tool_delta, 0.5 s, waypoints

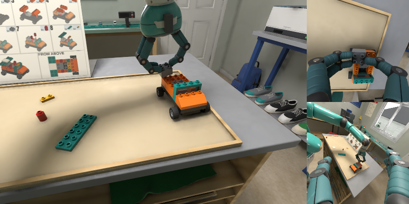R 257 -168 72, -81 23 53, 40 -43 81, 126, tips 0 -75 146, 12 74 147, -12 74 147. L 28 151 365, 10 98 17, 93 -15 34, 25, tips 0 23 129, 12 -19 131, -12 -19 131. Base. Head 5 35. Camera 239, 0 58 81, 100 0 0

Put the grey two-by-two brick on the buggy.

R500500500500500500500 L491524509516485508497t500498499i500501500m500501499
